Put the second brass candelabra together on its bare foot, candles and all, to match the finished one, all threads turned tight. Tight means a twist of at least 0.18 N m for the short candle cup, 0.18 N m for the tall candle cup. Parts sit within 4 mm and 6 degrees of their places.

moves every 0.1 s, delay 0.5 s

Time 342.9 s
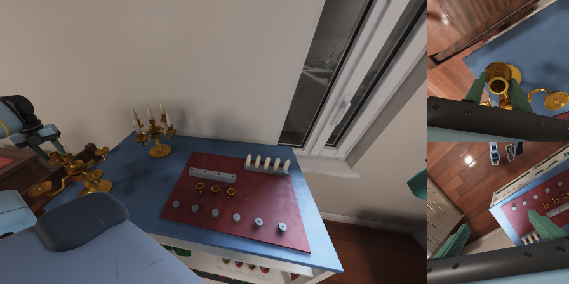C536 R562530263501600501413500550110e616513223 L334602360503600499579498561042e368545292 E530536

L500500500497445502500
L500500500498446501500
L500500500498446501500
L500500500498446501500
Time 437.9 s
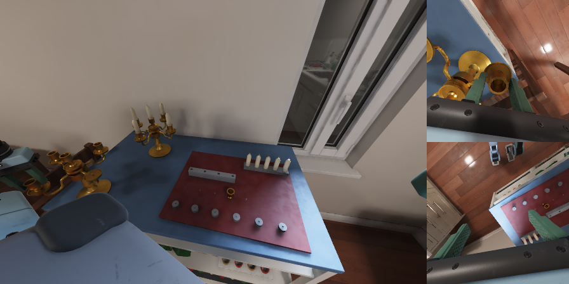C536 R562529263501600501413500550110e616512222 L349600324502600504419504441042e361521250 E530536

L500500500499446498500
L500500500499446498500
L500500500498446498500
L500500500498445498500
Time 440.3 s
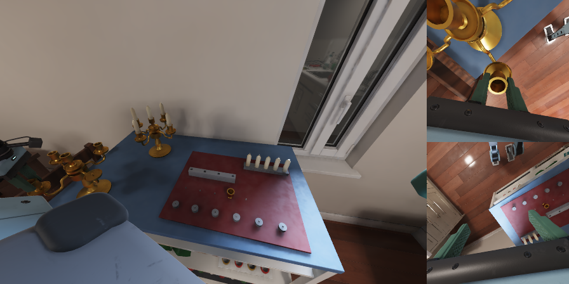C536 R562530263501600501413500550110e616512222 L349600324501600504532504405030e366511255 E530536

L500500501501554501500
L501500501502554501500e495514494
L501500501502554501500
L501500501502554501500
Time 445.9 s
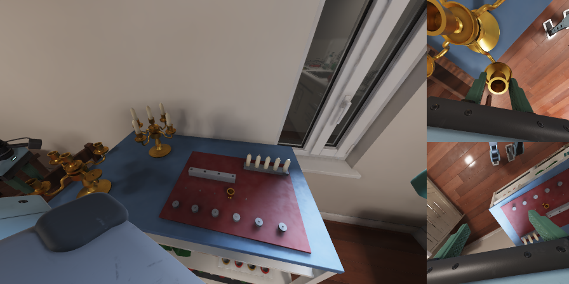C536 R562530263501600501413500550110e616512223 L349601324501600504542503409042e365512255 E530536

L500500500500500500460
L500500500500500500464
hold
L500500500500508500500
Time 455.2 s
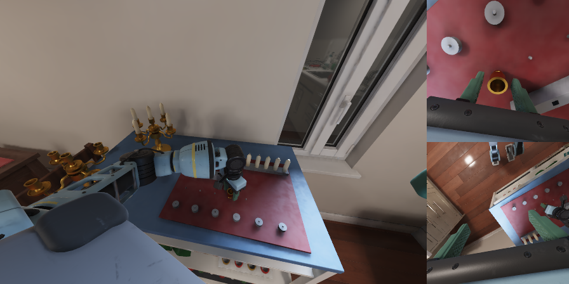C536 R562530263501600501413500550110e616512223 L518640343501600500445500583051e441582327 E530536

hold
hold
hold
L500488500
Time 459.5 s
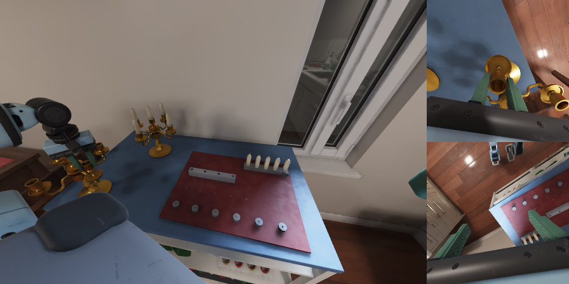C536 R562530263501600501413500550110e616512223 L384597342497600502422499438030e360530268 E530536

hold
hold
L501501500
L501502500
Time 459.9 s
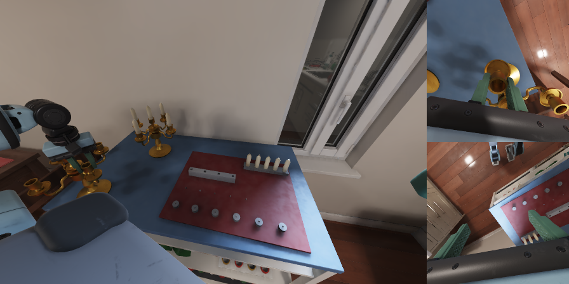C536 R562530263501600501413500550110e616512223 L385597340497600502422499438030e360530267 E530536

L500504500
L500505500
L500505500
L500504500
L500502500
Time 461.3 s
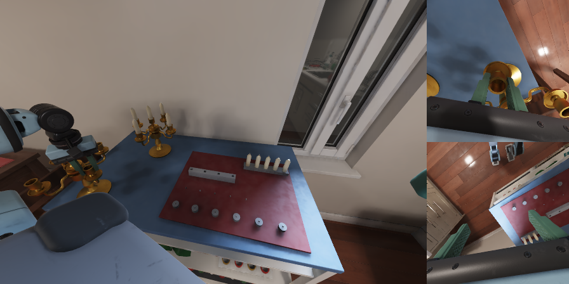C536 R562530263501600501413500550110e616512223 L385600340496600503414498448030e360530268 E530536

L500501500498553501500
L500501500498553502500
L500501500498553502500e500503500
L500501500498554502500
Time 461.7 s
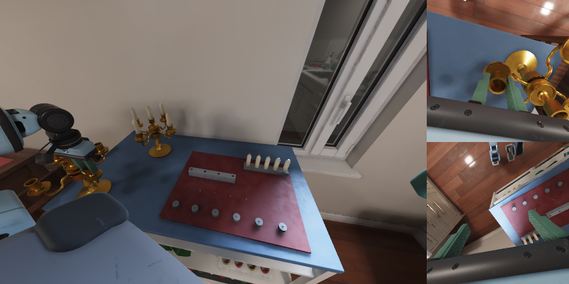C536 R562530263501600501413500550110e616512223 L385600340496600502403496525030e360531268 E530536

L500501500498554502500
L500501500498553502500
L500501500499553502500e499503499
L500501500499553502500
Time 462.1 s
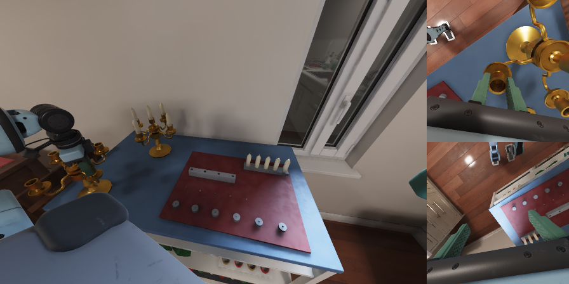C536 R562530263501600501413500550110e616512223 L385600340496600502451497587030e360532268 E530536

L500501500499553502500
L500501500499553502500e499503498
L500501500499554501500
L500501501499554501500
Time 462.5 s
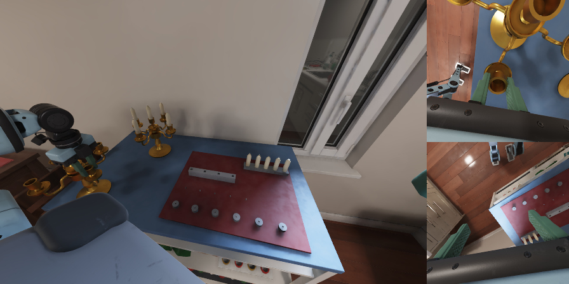C536 R562529263501600501413500550110e616512222 L385600340496600502529499596030e360532268 E530536

L500501501499549501500
L500501501500530501500
L500501501500511501500
hold
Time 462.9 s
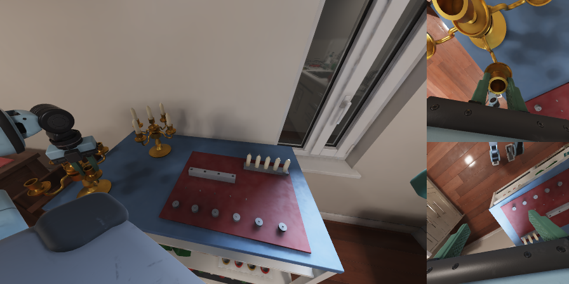C536 R562530263501600501413500550110e616512223 L385600340496600502589503546030e359534267 E530536

hold
L500500500500500500500
hold
hold
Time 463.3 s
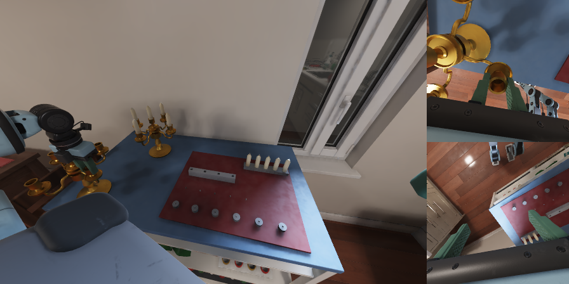C536 R562530263501600501413500550110e616512223 L385600340496600503598504481030e359534267 E530536

hold
L500500500500500500500
hold
hold
hold
L500500500500500500513
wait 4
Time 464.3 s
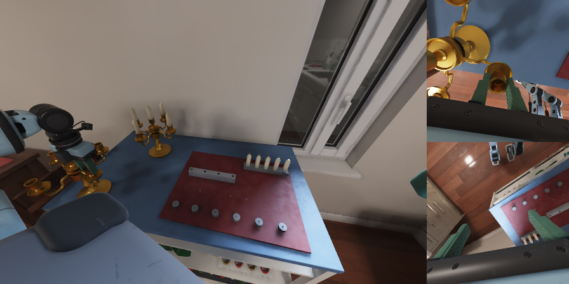C536 R562530263501600501413500550110e616512223 L385600340497600502598504478030e359534267 E530536

L500500500501486501500
L500501500502466500500
L500501500503454499500
L499501500502448499500e500500500
L499500500502446499500
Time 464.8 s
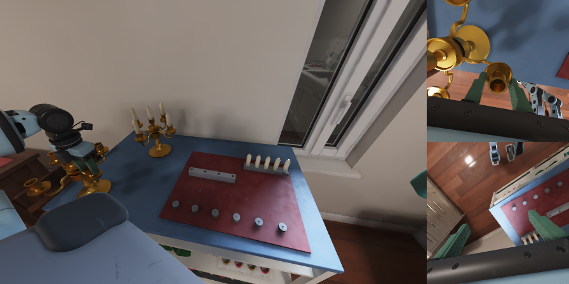C536 R562530263501600501413500550110e616512223 L385600340497600502598504478043e359534267 E530536

L500500501502446499500
L500500500502446499500e501500503
L500500500502446499500
L500500500502446499500
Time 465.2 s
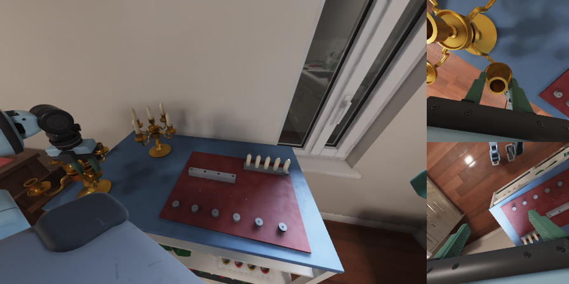C536 R562530263501600501413500550110e616512223 L385601340496600503595503531043e359533267 E530536

L500500500502446499500
L500500500502446499500e500500501
L500500500502446499500
L500500500502446499500
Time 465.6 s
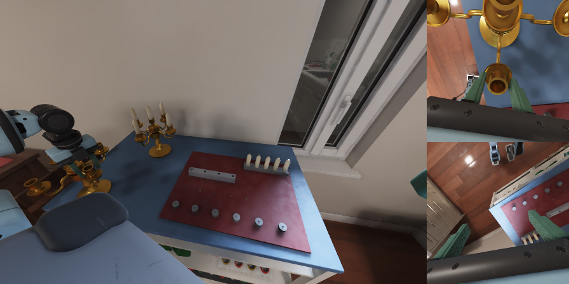C536 R562530263501600501413500550110e616512223 L385601340496600503542500591043e360533268 E530536

L500500500502446499500e501499501
L500499500502446499500
L500500500502446499500
L500500500502446499500e500499500
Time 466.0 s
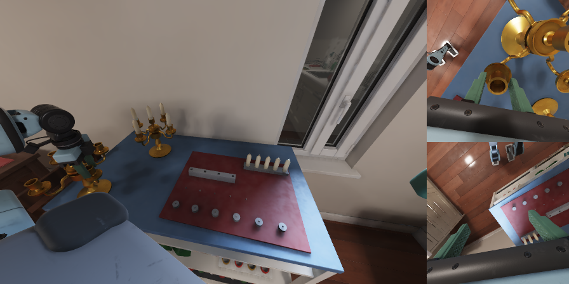C536 R562530263501600501413500550110e616512223 L385601340496600502463497593043e360532268 E530536

L501500500502446499500
L500500500502446499500
L500500500502446499500
L500499500502446499500e500499499
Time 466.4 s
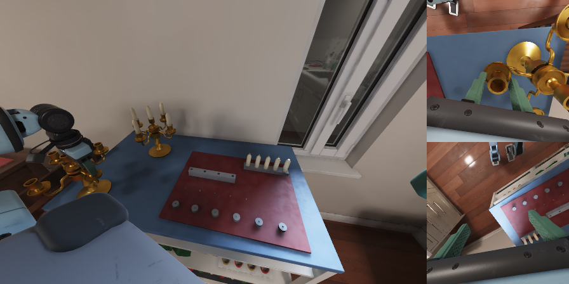C536 R562530263501600501413500550110e616512223 L385600340496600502407496536043e360531268 E530536

L500500500502446499500
L500500501502445499500
L500500500502445499500
L500500500503446499500e500498498
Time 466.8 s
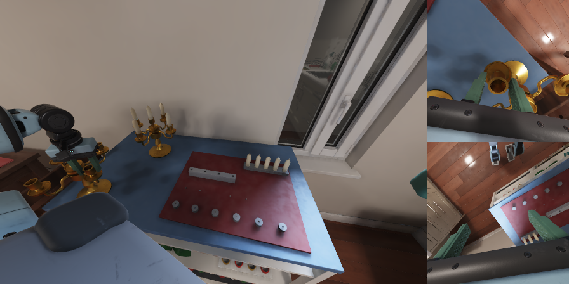C536 R562530263501600501413500550110e616512223 L385601340497600502410498456043e360530268 E530536

L500500500503447499500
L500500500502446499500
L500500500502446499500
L500500501502456499500e501498501
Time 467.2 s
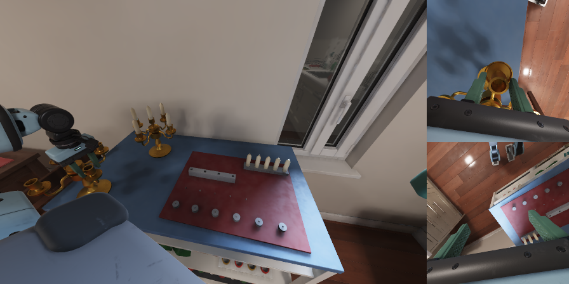C536 R562530263501600501413500550110e616512223 L385600340497600502472501404043e361528268 E530536

L500500500501477500500
L500500500
hold
L500500500500501500460
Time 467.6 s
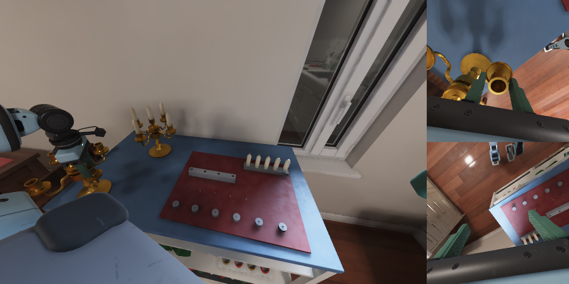C536 R562530263501600501413500550110e616512223 L385600340497600503550504414043e361527268 E530536

L500500500500500500460
L500500500500500500460
hold
hold
hold
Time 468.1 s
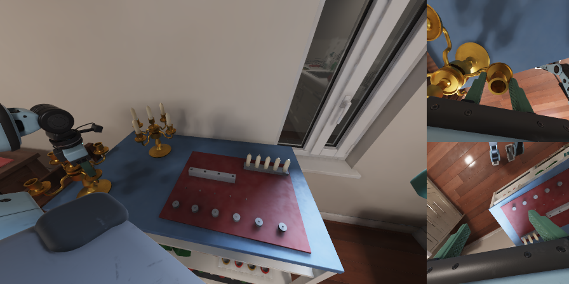C536 R562530263501600501413500550110e616512223 L385600340496600503574505433043e361526268 E530536

L499500500500510500500
L500500500499532501500
L500500500498548501500e498506499
L499500501498554501500
L499500501498554501500
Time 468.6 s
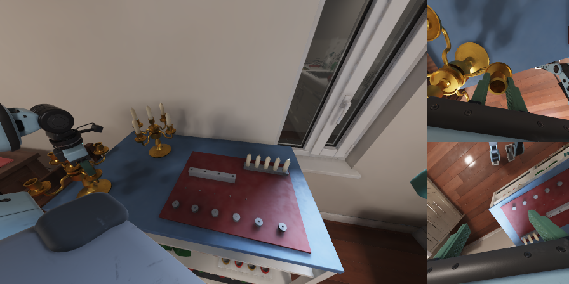C536 R562530263501600501413500550110e616512223 L385600340496600503574505433030e361526268 E530536

L499500501498554501500
L499500501498554502500
L499500501498554502500e499505500
L499500501499555501500
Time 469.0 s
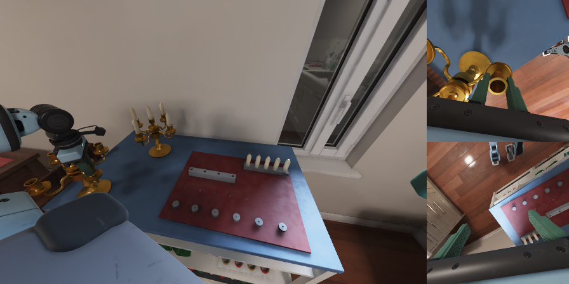C536 R562530263501600501413500550110e616512223 L385600340497600503540504408030e361527268 E530536

L499500501499555501500
L499500501498554502500
L499500501498554502500e499504501
L499500501499554501500
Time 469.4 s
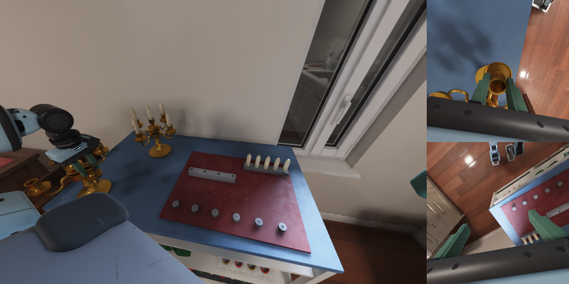C536 R562530263501600501413500550110e616512223 L385600340497600502460501408030e361528268 E530536

L499500501499554501500
L500500501499554502500
L500500501499555502500e499504500
L500500501499555502500
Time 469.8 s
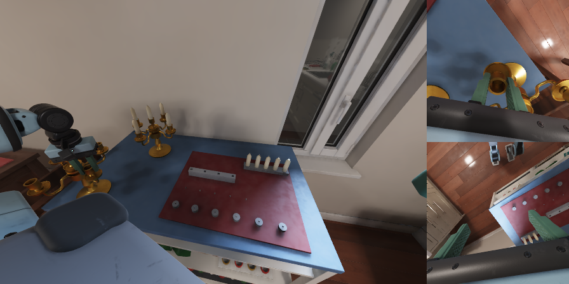C536 R562529263501600501413500550110e616512223 L385600340497600501406498467030e360529268 E530536

L500500501499554501500
L500500501499554502500
L500500501499554502500e499504499
L500500501499555501500
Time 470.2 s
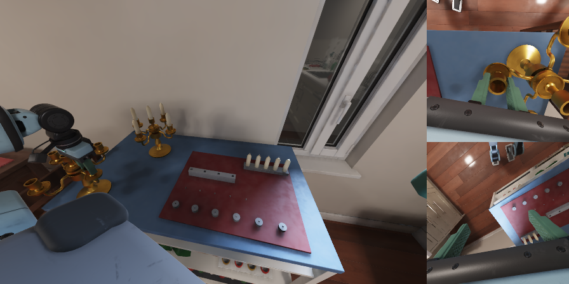C536 R562530263501600501413500550110e616512223 L385600340497600501411497546030e360530268 E530536

L500500501499555501500
L500500500499554502500
L500500500499554502500e499503498
L500500500498554501500
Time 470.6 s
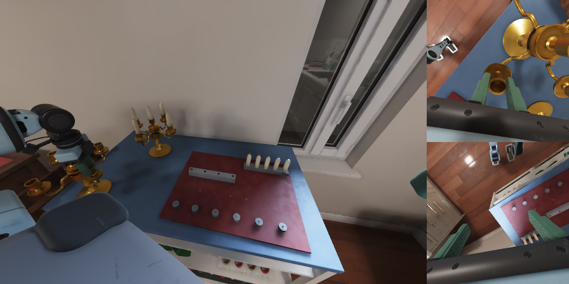C536 R562530263501600501413500550110e616512223 L385601340496600501474498596030e360531268 E530536

L500500500498554501500
L500500500499554501500
L500500500499555501500e499504498
L500500500499544501500
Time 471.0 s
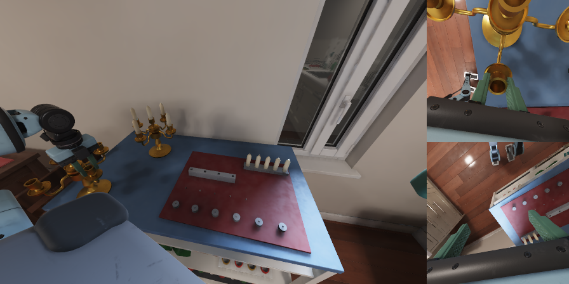C536 R562530263501600501413500550110e616512223 L385601340496600502553500585030e360532268 E530536

L500500501500523501500
hold
hold
L500500501500500501513
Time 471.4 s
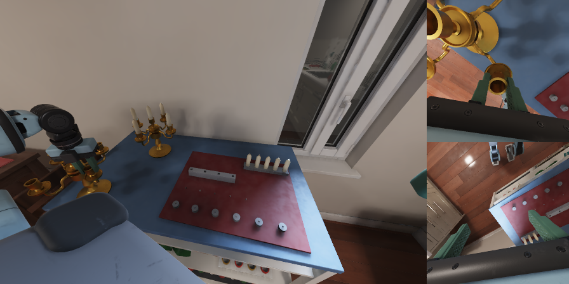C536 R562530263501600501413500550110e616512223 L385601340496600503598503519030e360533268 E530536

hold
L500500500
hold
L500500500501497500500
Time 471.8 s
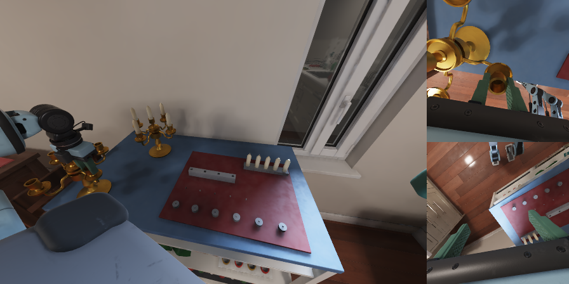C536 R562530263501600501413500550110e616512223 L385601340497600503598504478030e359534268 E530536

L500500500501479500500
L499500500502458499500
L500500500502448499500
L500500499502446499500e500500500
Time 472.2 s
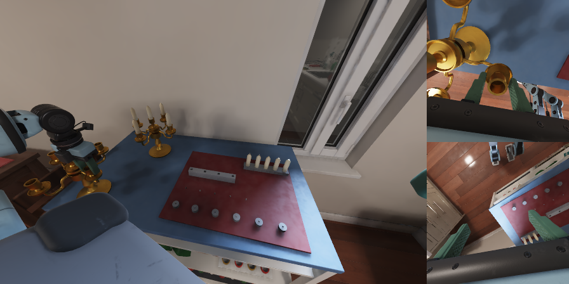C536 R562530263501600501413500550110e616512222 L385601340496600503597505478043e359534268 E530536

L500500500502446499500
L500500500502446499500
L500500500502446499500
L500500500502446499500e500500500
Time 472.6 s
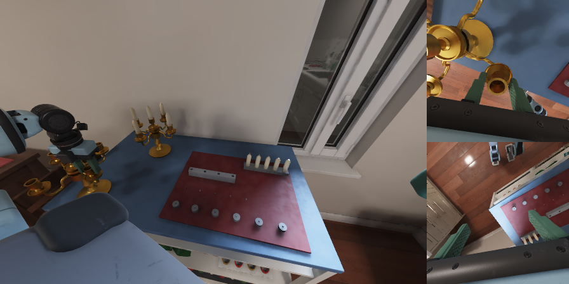C536 R562530263501600501413500550110e616512223 L385601340496600503599504510043e359533268 E530536

L500500500502446499500
L500500500502446499500
L500499500502445499500e500499500
L500500500502445499500
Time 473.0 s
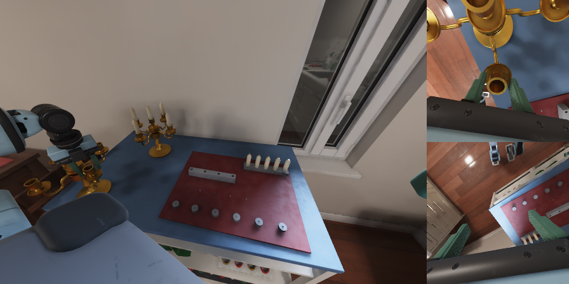C536 R562530263501600501413500550110e616512223 L385601340495600502560501580043e360533268 E530536

L500500500502446499500
L500500500502446500500e500499500
L500500500502446499500
L500500500502446499500
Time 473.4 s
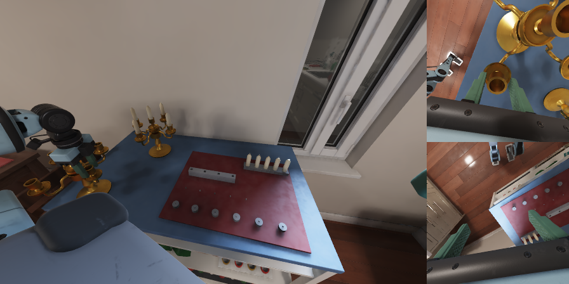C536 R562530263501600501413500550110e616512223 L385600340496600502483498599043e360532268 E530536

L500500500502446499500
L500500500502446499500e500499499
L500500500502446499500
L500500500502445499500
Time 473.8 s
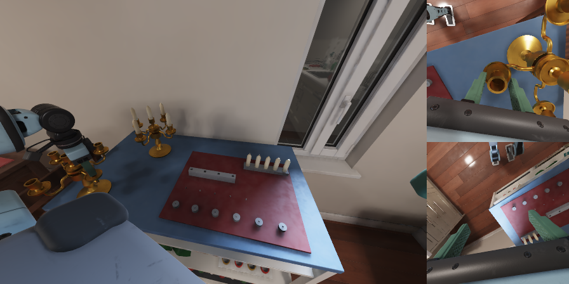C536 R562530263501600501413500550110e616512223 L385600340496600502416496554043e360531268 E530536

L500499500502445499500e500498499
L500500500503446499500
L500500500503446499500
L500500500502446499500
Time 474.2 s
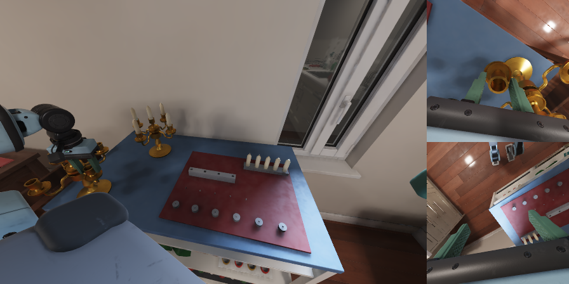C536 R562530263501600501413500550110e616512223 L385600340497600502403497476043e360530268 E530536

L500500500502446499500e501499501
L500500500502446499500
L500500500502446499500
L500499500502448499500
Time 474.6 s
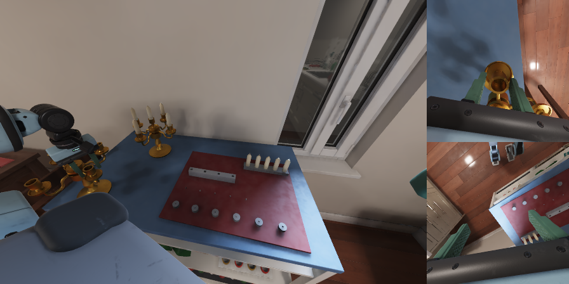C536 R562530263501600501413500550110e616512223 L385601340497600503452501412043e360529268 E530536

L500500500501466499500e500500500
hold
L500500500500498500500
L500500500500500501460
